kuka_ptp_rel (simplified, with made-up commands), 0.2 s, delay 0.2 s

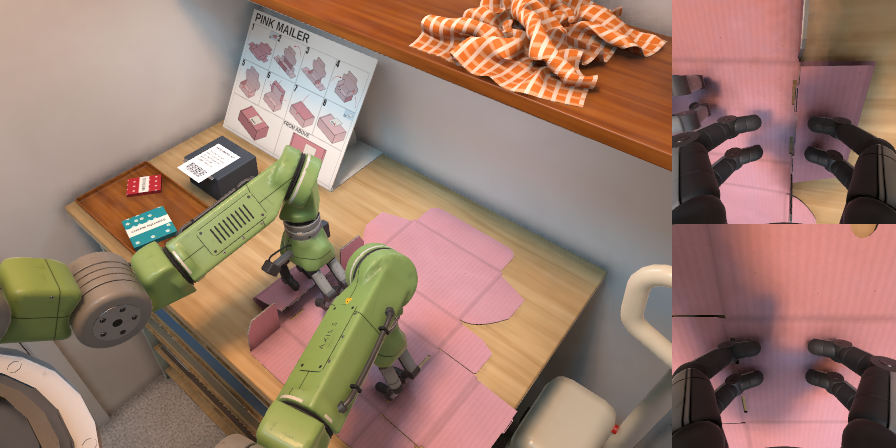R joints -16 -9 58 46 142 116 67, 497 -78 801, 1 1 -100, -1 100 1, 46, tips 18 -30 131, 18 32 130, -18 31 130, -18 -31 130. L joints -10 8 30 68 139 133 52, 530 85 837, -1 -14 -99, 2 99 -14, 45, tips 18 31 131, 18 -30 131, -18 -30 131, -18 31 130. Torso joints 725. Base. Camera 147 -325 1580, 51 48 -71, 68 -73 0

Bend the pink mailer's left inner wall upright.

R: GRIP(54.6)
L: PTP_REL {A1 1.46, A2 -1.56, A3 5.24, A4 0.80, A5 -5.13, A6 8.00, A7 -6.10}
L: GRIP(46.1)
L: SET_thumb({thumb_x 0.0, thumb_y 1.3, thumb_z 0.6})
